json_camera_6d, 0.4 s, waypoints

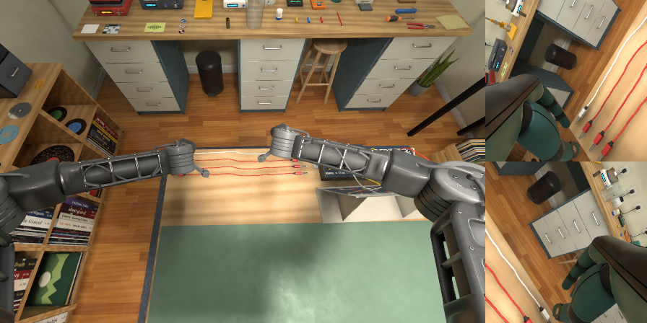R 157 -64 764, 40 36 84, -22 -85 47, 12, tips 15 28 124, 15 66 126, 6 44 74, -10 40 66. L -219 -3 738, -42 44 80, -15 83 -53, 11, tips 15 -28 125, 15 -66 125, 7 -43 74, -10 -40 66. Base. Head 0 65. Camera 839, 0 -42 -91
{"right": {"position": [0.157, -0.064, 0.764], "rotation": [-0.889, 0.377, 0.261, -0.223, -0.853, 0.473], "gripper": 0.012, "thumb": [0.015, 0.028, 0.124], "index": [0.015, 0.066, 0.126], "middle": [0.006, 0.044, 0.074], "ring": [-0.010, 0.040, 0.066]}, "left": {"position": [-0.219, -0.003, 0.738], "rotation": [0.895, 0.344, 0.283, -0.150, 0.831, -0.535], "gripper": 0.011, "thumb": [0.015, -0.028, 0.125], "index": [0.015, -0.066, 0.125], "middle": [0.007, -0.043, 0.074], "ring": [-0.010, -0.040, 0.066]}, "base": [0.000, 0.000, 0.000], "head": [-0.001, 1.136]}

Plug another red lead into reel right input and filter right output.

{"right": {"position": [0.208, 0.014, 0.823], "rotation": [-0.640, 0.376, 0.670, -0.061, -0.895, 0.443], "gripper": 0.012, "thumb": [0.015, 0.028, 0.124], "index": [0.015, 0.066, 0.126], "middle": [0.006, 0.043, 0.073], "ring": [-0.010, 0.040, 0.067]}, "left": {"position": [-0.246, 0.026, 0.819], "rotation": [0.634, 0.364, 0.683, -0.008, 0.886, -0.464], "gripper": 0.011, "thumb": [0.015, -0.028, 0.125], "index": [0.015, -0.066, 0.125], "middle": [0.006, -0.044, 0.074], "ring": [-0.010, -0.040, 0.065]}, "base": [0.000, 0.000, 0.000], "head": [0.001, 1.135]}
